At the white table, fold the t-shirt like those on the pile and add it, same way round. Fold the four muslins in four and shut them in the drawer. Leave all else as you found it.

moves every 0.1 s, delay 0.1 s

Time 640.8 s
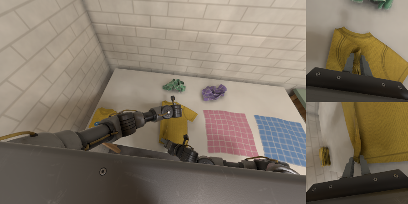C557 R521695301448566554573567488018e619630253 L542697359508586550599500484020e472622300 E506557

R508501499498500488500e498499508 L509499499
R506500498498500491500 L508499499
R503500499499500496500
hold
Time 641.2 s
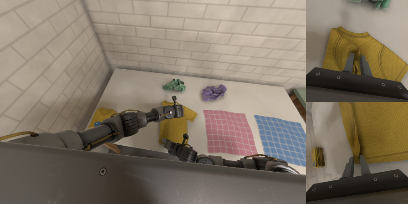C557 R523696301456573552580558487018e618630255 L544697359508586550599500484020e475621300 E506557

hold
hold
R500501500499499498500
R500501500498499497500 L500500500499500499500
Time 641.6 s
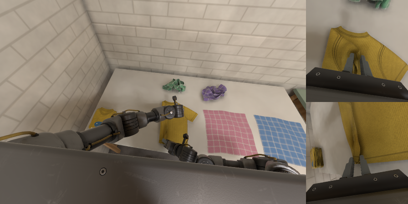C557 R524696301457574552581557487018e618630256 L544697359508586550599500484020e475621300 E506557

R501501501497499495500 L501500500499500497500
R502501500496499493500 L502500499499500496500
R503501500496499492500 L504500499499501496500
R504501499496498492500 L505500499499501496500
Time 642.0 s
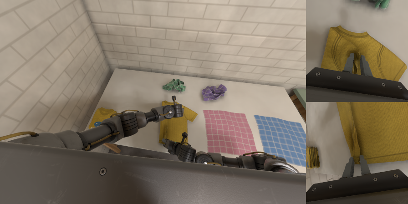C557 R524696301461578548585551486018e617630258 L545697358511587549599497484020e474622300 E506557

R505501499495498492500 L506500498499500496500
R506501499495498491500 L507499498499500495500
R506501499495499491500 L507499498499500495500
R507502499495499491500 L507499498499500494500
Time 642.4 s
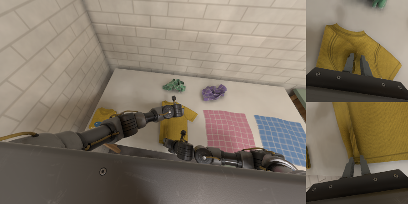C557 R526697301471586541591538485018e615629262 L547697358517586547598490483020e473623299 E506557

R509502498494499491500 L509499497499500493500
R511502498494499491500 L511499497499500492500
R512502497495499492500 L513499496499500492500
R514502496495499492500e489509491 L514498496499500492500
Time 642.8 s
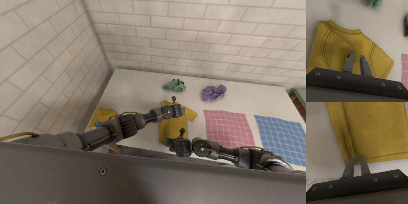C557 R530697300482592534595525484018e612632260 L552697357526585546596479484020e473624297 E506557

R516501497496499493500e488510488 L515498496499500491500
R516500498496499494500e488511485 L514499496499500491500e501500500
R515500497497500495500e489510485 L510499496499500494500
R513498498498500496500e490507489 L505497498499500497500
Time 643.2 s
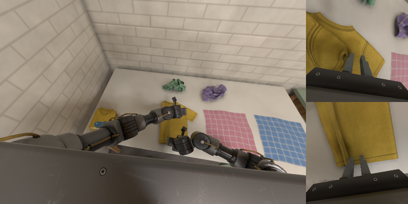C557 R537697299490595529597515484018e608635255 L558696355536582545593468484020e473624297 E506557

R511495499499500497500 L501495497
R509491500499500497500 L499492497
R505490501500499498500e459520467 L499491496
R503489503e441524447 L499491496
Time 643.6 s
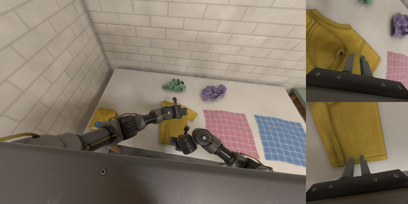C557 R541695299493596528598512484018e603638251 L558694354537582544593466485020e472625297 E506557

R505490500500500498500e427520437 L499491496
R507488498500501497500e418511444 L499488495
R508486498499501496500e425502460 L498487494
R505486501e447498478 L498488495
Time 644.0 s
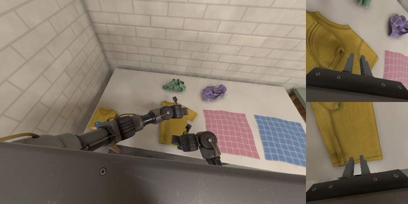C557 R543691300495596527598510484018e575646229 L558690352537582544593466485020e469626297 E506557

R503489501500500498500 L498491497
R502493502 L499496498
R501497501
hold
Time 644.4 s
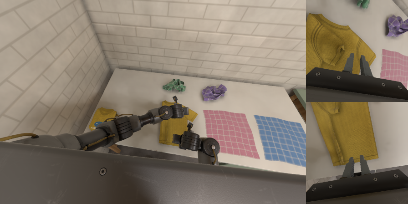C557 R545686300497596527598507484018e560645222 L557686351537582544593466485020e467627296 E506557

hold
hold
hold
hold
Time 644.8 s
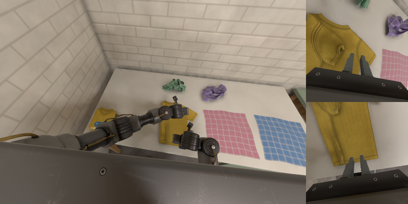C557 R545686300497596527598507484018e560645222 L557686351537582544593466485020e467627296 E506557

B500500498
R499500500 L498499500 B500500496
R498500500500499500500 L497499501 B501500493
R497499501 L495500501500499500500 B501500490
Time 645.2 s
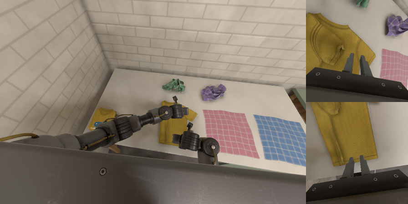C557 R545686300497596527598507484018e560645222 L557686351537582544593466485020e466627297 E506557

R496499501500499500500 L494501501500498500500 B501500487
R495500501500498500500 L491501501500498500500 B502500484
R493500501500497500500 L489500502500498500500 B502500483
R492500502500497500500 L487500504500497500500 B502500481
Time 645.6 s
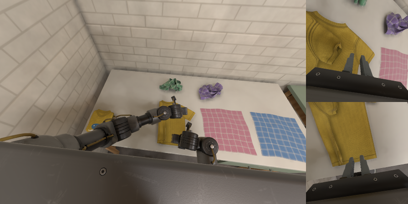C557 R543686300497596527599507486018e560645223 L554686351536582545593466486020e464628296 E506557

R490500503500497500500 L485500504500496500500 B502500479
R490500503500496500500 L483500504500496500500 B502500478
R489500502500496500500 L482500504500496500500 B502500478
R487500502500496500500 L480500504500496500500 B502500477
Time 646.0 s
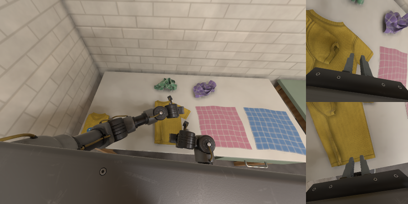C557 R539686301496596527599507491018e559645225 L547686353534582547594466492020e459630296 E506557

R487500503500496500500 L479500504500496500500 B502500477
R487500503500495500500 L479500504500496500500e483503501 B502500477
R487500502500495500500 L479500504500495500500 B502500478
R487500502500495500500 L479500504500495500500 B502500479
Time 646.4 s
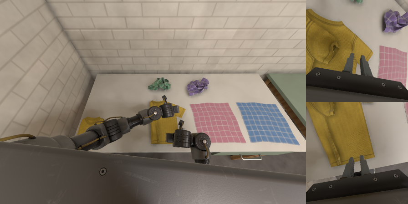C557 R533686302494596526600507498018e559645228 L539686354531582549594466497020e452632295 E506557

R488500503500496500500 L480500503500496500500 B502500481
R488500502500496500500 L480500502500496500500 B502500482
R489500502500496500500 L482500502500496500500 B502500484
R490500502500496500500 L483500502500496500500 B502500486
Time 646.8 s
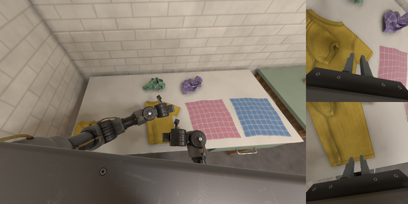C557 R529686303493596526600507503018e559645231 L531686355528582550594466503020e446633294 E506557

R491500502500497500500 L485500502500497500500 B501500489
R492500501500497500500 L486500501500497500500 B500500491
R493499501 L489500501 B500500494
R494499500500498501500 L491500500501498500500
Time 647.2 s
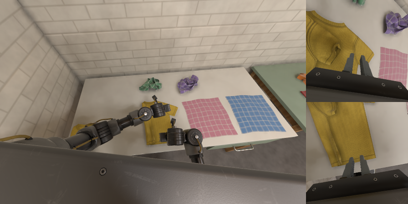C557 R525686304492596526599506508018e558645233 L525686356526582551594466507020e442634292 E506557

R495500501 L493500501
R497501501499499500500 L495500501500499500500
R498500501 L497500501
hold
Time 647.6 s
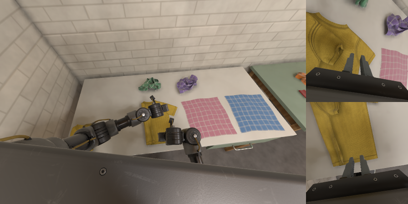C557 R523686304491596525599507510018e556645234 L521686356525582552593466509020e439634292 E506557

hold
R500500499
hold
hold
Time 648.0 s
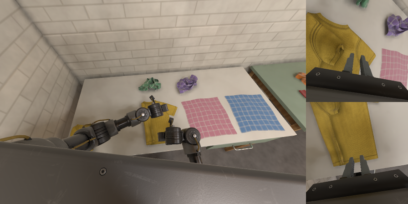C557 R523686304491596525599507510018e556645234 L521686357525582552593466509020e439634292 E506557

R510497501e496499493 L493497500499500501500
R518495502500500499500e494499487 L487495500499500502500
R515496501e503501488 L489496500
R506498501e516503493
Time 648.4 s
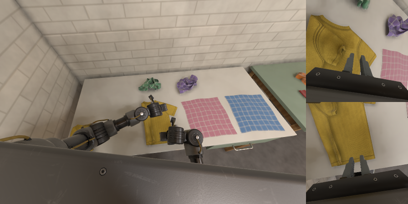C557 R526685304491596525599507510018e555645231 L519685357524582552594467509020e438634291 E506557

Re523503496
Re523502497
Re522501498
Re521501498
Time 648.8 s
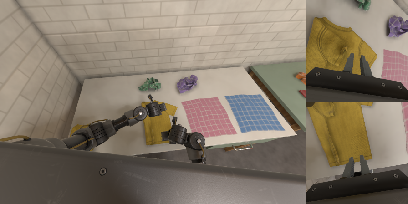C557 R528685305492597524599506510018e564646228 L518685356523582552594467509020e437634291 E506557

R504498501501500500503e515500497 L497499500500500500503
R520495504e498499490 L488495499499500502500
R536491509500500499505e480498486 L479492498497500504500
R543489513500500498500e471498492 L475490495497501505500
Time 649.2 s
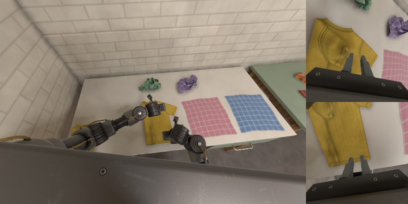C557 R533684306492596525599506510023e563646225 L515684356522583551595469510023e435635289 E506557

R544490516500500497500e471498503 L475489493497501506500
R540491519501500497500 L478491491497500506500
R534493522501500497505 L484493490496500506503
R526495526500500497500 L490496488496501506500
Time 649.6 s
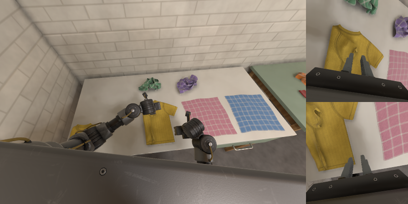C557 R551680313495597526599503510028e554645228 L505680353516587547597477510025e434638284 E506557

R519498528499500497500 L496497484497502505500
R513499533498500498500 L500498478497504505500
R509500539498500499500 L503500471496506505500
R507502544497500499500 L508500464496508505500
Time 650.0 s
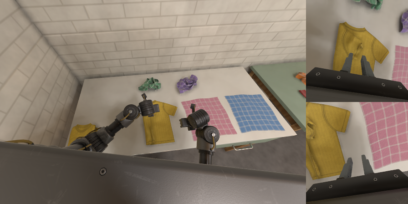C557 R557679326497597524599500511028e556645243 L503678345511590542599485507026e437641277 E506557

R507503547497500499500 L511500460496508504500
R506503546497500500500 L514500458496507504500
R505504542497500500500 L516501459497507505500
R502505534497500500500 L517502465497507504500
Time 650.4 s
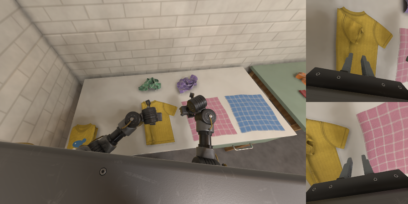C557 R560680343498598519599500511028e561642259 L507678331510593536599490498026e440643270 E506557

R499507528497500500500 L518504471497507503500
R494510525496500500500 L522509473497506503500
R491513523496500499500 L525514475498506503500
R488516521496500499500 L530519477498506503500
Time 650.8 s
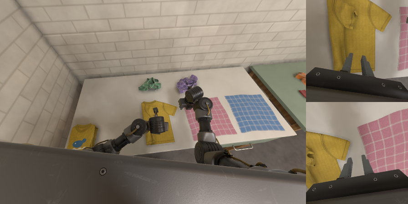C557 R560683356498599514599500511028e566637273 L515680318508594532599495488026e444643268 E506557

R485519519496500500500 L532523479498506502500
R483519515497500500500 L533524482498505502500
R482519512497500500500 L531524484498505502500
R484516507498500500500 L527520487498504501500
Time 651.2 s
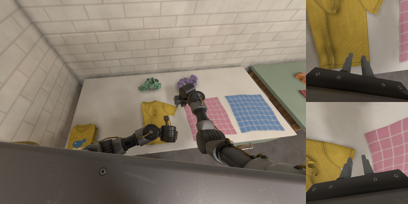C557 R553692364499600507599500511028e568629287 L530691308507596529598499479026e454640275 E506557

R489511504498500500500 L520515491499503500500
R494506501 L510508496
R497501501
hold
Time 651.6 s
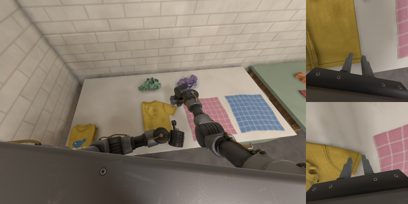C557 R549696366499600505599500511028e566627290 L537696305507596527597500476026e458639277 E506557

R500499500
hold
R501502500 L501501500
R500505500 L501504499
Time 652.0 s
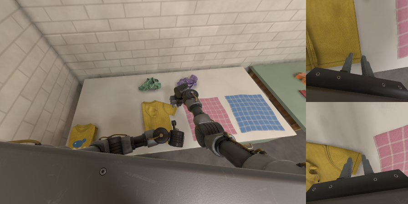C557 R549696366499600505599500511028e567627290 L537696305507596527597500476026e458639277 E506557

R500506500 L501505499499500500500
R500506499 L501505499
R500506499 L501505499
R500507499501500500500 L501506499
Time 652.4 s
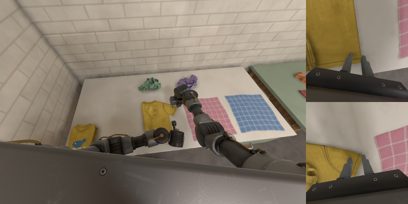C557 R549699366499600505599500511028e567627291 L537698305507596526597500476026e459639277 E506557

R500505500 L501504500
L500502500
R500500500
L500500500500500501500
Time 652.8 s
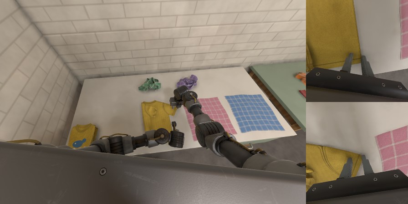C557 R549700366499600506599500511028e567627290 L537700304507596526597500476026e459639277 E506557

hold
hold
hold
R500501500 L500501500
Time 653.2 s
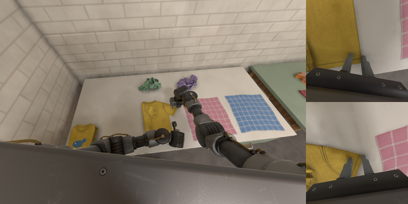C557 R549700366499600506599500511028e567627290 L537700305506596526597500476026e459639278 E506557

R500502500 L500502500
R500502500 L500502501
R500503500 L500502501
hold
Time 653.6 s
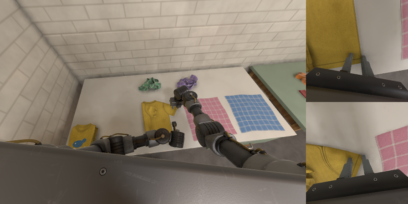C557 R549701366499600506599500511028e567627291 L538700305506596526597500476026e459639278 E506557

R500502500500500500492 L500503501500500500494
R499503500 L499502501
R498503500500500500490 L498502501500500500490
L498503501
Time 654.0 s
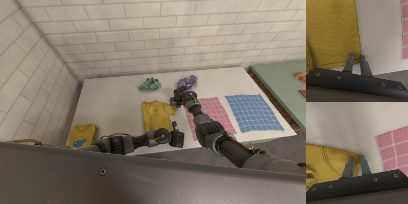C557 R549701366500600506599500511018e567627291 L537700305506596527597501476016e459639278 E506557

R498503499499500500494 L498503501500500500496
R497502499 L497502501
R497503499500500500497 L497502501500500500497
R497503499 L497503501
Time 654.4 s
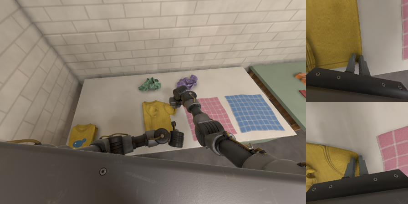C557 R548701366500600506599500511008e566626291 L537700305506596527597500476008e458639278 E506557

R497503499500500500497 L497503501500500500497
R497502499 L496503501
R498503500
R498503500 L496503501
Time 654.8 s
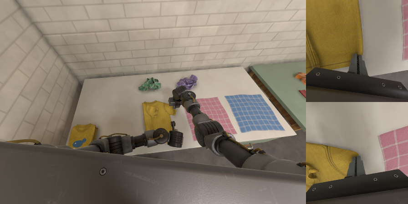C557 R547701366500600506599500511002e566626291 L536700305507596527597500476003e458639278 E506557

R497503500
L497503501
R499502499
hold
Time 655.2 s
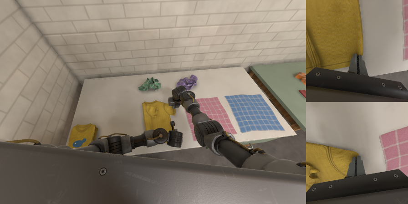C557 R546701366500600506599500511002e566626291 L536700306507596527597500476003e457639278 E506557

R500503500
hold
hold
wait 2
R499499500501500501500 L498501501500500500500
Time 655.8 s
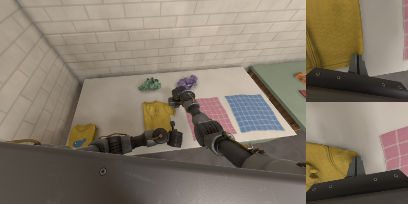C557 R546701366500600506599500511002e566626292 L535700306507596527597500476003e457639278 E506557

R499495500502500501500 L498500501500499499500
R499489500504500500500 L498498500501497498500
R497484500505501500500 L499496499502496497500
R495482498505500501500 L498494499503496497500
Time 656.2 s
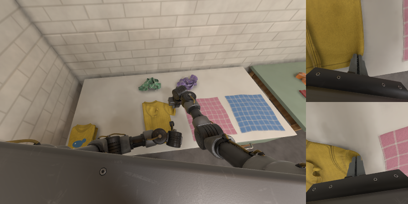C557 R545697366499599511599500510002e566629287 L535699305508596528598498479003e455639278 E506557

R494481499506500501500 L498493499503496497500
R492482499506500501500 L497493500502495496500
R491482500506500501500 L497494500502495495500
R489483499506500501500 L496494499503495495500
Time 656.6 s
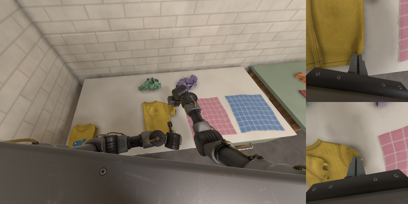C557 R542689365497598519599501510002e566633281 L534696305511594533599493486003e451639280 E506557

R487484499507500500500 L495494498503495494500
R485485498506500500500 L495494499503495494500
R485486499506500501500 L495495498503495494500
R484489499506500501500 L495495499503496493500
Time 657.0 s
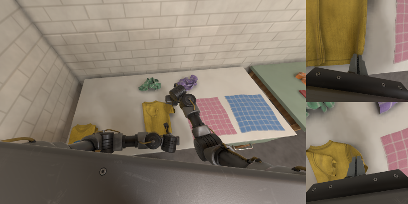C557 R537683365497596527599500510002e566634279 L532694305516591537599486492003e447638283 E506557

R483493498505500501500 L494496499502496493500
R482493498505500501500 L494497499502496493500
R481493498505500501500 L494498498502496492500
R480495498505500500500 L493498499503496492500
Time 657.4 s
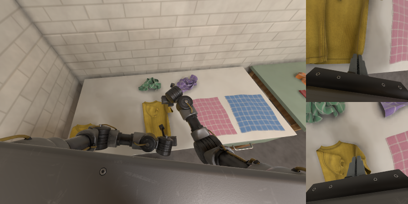C557 R530679364496594534599501510002e566636276 L530693304523588542597476497003e441635289 E506557

R480496498505500500500 L494498498503496492500
R480497498505500501500 L494499499502496492500
R480498498504500501500 L493499498501497492500
R481501498503500500500 L493500498501497492500
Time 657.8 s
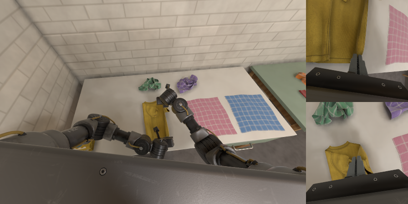C557 R521678363495591541599500510002e567635277 L526692303531583546593464502003e438628302 E506557

R480503498502500500500 L493501498500498492500
R480506498502500501500 L494501499499498492500e501486516
R481507498502500501500 L494502499499497492500
R481508498502500500500 L495502499499497492500
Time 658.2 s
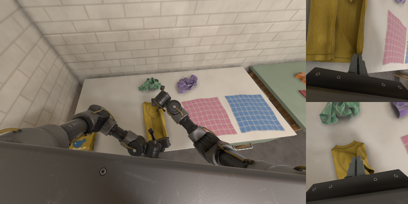C557 R513680362495590544600501510002e566634279 L524693303539579548588453506003e439622309 E506557

R482509498502499500500 L494502498499498493500e500496505
R483509498 L494502499500498493500e498500501
R484510498501500500500 L494503499500498493500e497502498
R484511498 L495503499500499494500e496503496
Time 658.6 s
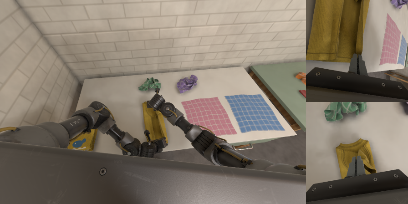C557 R506683362495589546599500511002e564633281 L522693302545575548583445508003e438621310 E506557

R486513498 L496503499501500495500e494505494
R487514498 L497503499501500495500e493507492
R487515499 L496504499501500495500
R488515499 L496504499501500495500e490507491
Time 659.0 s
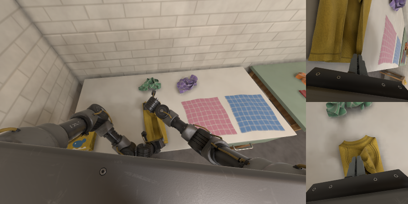C557 R500690361495589546599500510002e558631283 L520695302551571549578438508003e435623308 E506557

R489514499 L497504499501500495500e488508489
R493512499 L498503500500500496500e489507490
R494509499 L499502500500500497500e492505492
R498505499 Le495503495
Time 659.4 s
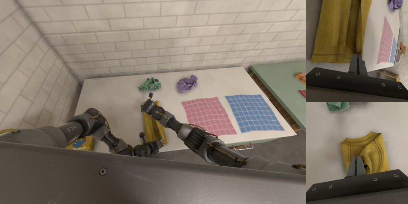C557 R496695361495589546599500510002e554630283 L519696302555568549574434508003e431626304 E506557

hold
hold
L500500499
hold
hold
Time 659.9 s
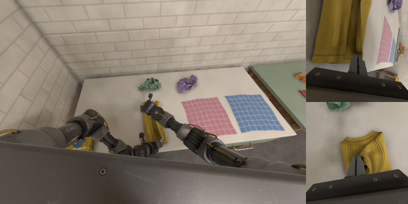C557 R496695361495589546599500510002e554630283 L519696302555567549574433508002e431626303 E506557

L500500500
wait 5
R500500500501500500508 L501498499500500500507
L502497498e498504495
Re505498504 L502497499
Re506496508 L501499499
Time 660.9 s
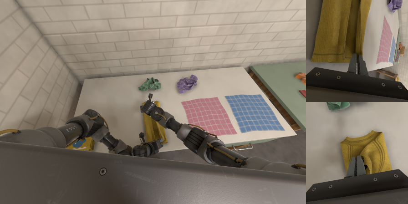C557 R496695360495588547599500510010e555630284 L519695301555567549574433508009e430627302 E506557

R500500500500500500506 L500499500501500500505
Re503497505 L500500500e498503496
R498501499 L500499500e496503495
R497501500 Le496502496
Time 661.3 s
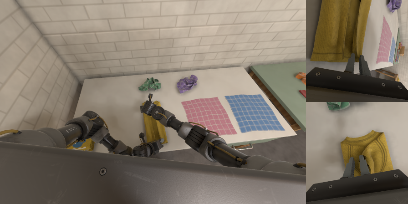C557 R496695360495588547599500510016e556629286 L519695301555567550574433508014e429628301 E506557

R496501499
R498500500500500501500 L500500500499500502500
R499500499500500502500 L499500500499500504500e496501499
R499500499499500503500 L498501500498501507500e493502496
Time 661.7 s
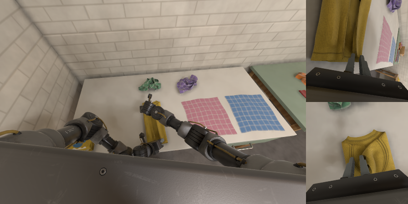C557 R495696360494588547599501510016e556629286 L519695302554568549575435508014e429628300 E506557

R497500499499500503500 L497502499497501509500e491502494
R495500499500500504500 L497502500496502510500
R494501499500500504500 L496502499496502510500
R495501499500500504500 L495502500497501511500
